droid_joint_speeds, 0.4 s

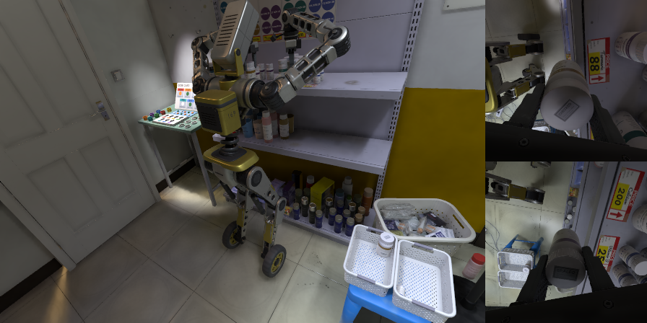R joints 128 38 -86 104 127 -108 -47, 339 -136 1204, 0 0 -100, 87 49 0, 42. L joints 136 38 -96 104 -49 102 147, 339 134 1199, 0 0 -100, 98 -21 0, 56. Torso joints 406. Base. Camera -690 -771 1448, 58 62 -53, 66 -74 -15

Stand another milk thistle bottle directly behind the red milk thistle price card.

[0.00, 0.00, 0.00, 0.00, 0.00, 0.00, 0.00, 0.70, 0.00, 0.00, 0.00, 0.00, 0.00, 0.00, 0.00, 0.58, 0.000, 0.007, 0.000, 0.206]
